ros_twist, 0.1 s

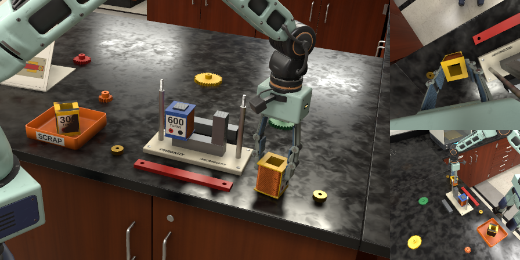R 579 -201 68, 0 0 -100, -28 96 0, 57. Base. Camera -178 -747 649, 60 64 -48, 74 -67 5

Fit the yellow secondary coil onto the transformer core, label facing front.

twist: {linear: {x: -0.001, y: 0.020, z: 0.175}, angular: {x: 0.00, y: 0.02, z: -0.53}}
gripper: {position: 0.048}
cmd_vel: {linear: {x: 0.000, y: 0.000}, angular: {z: 0.00}}
